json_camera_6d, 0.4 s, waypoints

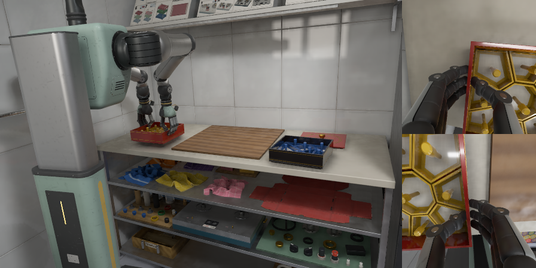R -176 -13 1637, 7 96 26, 88 6 -47, 1, tips 0 -11 144, 23 8 147, 0 8 146, -23 7 146. L -329 -51 1808, 3 88 47, 89 19 -41, 1, tips 0 11 144, 23 -8 147, 0 -8 146, -23 -8 146. Base. Camera 495, -7 -96 -27
{"right": {"position": [-0.176, -0.013, 1.637], "rotation": [0.464, -0.267, 0.845, 0.883, 0.062, -0.465], "gripper": 0.001, "thumb": [0.000, -0.011, 0.144], "index": [0.023, 0.008, 0.147], "middle": [0.000, 0.008, 0.146], "ring": [-0.023, 0.007, 0.146]}, "left": {"position": [-0.329, -0.051, 1.808], "rotation": [0.456, -0.433, 0.777, 0.889, 0.194, -0.414], "gripper": 0.001, "thumb": [0.000, 0.011, 0.144], "index": [0.023, -0.008, 0.147], "middle": [0.000, -0.008, 0.146], "ring": [-0.023, -0.008, 0.146]}, "base": [0.000, 0.000, 0.000]}

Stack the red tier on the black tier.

{"right": {"position": [-0.176, -0.081, 1.635], "rotation": [0.368, -0.275, 0.888, 0.927, 0.035, -0.373], "gripper": 0.000, "thumb": [0.000, 0.006, 0.135], "index": [0.023, -0.004, 0.142], "middle": [0.000, -0.003, 0.142], "ring": [-0.023, -0.002, 0.143]}, "left": {"position": [-0.347, -0.112, 1.788], "rotation": [0.352, -0.437, 0.828, 0.936, 0.159, -0.314], "gripper": 0.000, "thumb": [0.000, -0.005, 0.136], "index": [0.023, 0.003, 0.142], "middle": [0.000, 0.002, 0.142], "ring": [-0.023, 0.002, 0.142]}, "base": [0.000, 0.000, -0.001]}
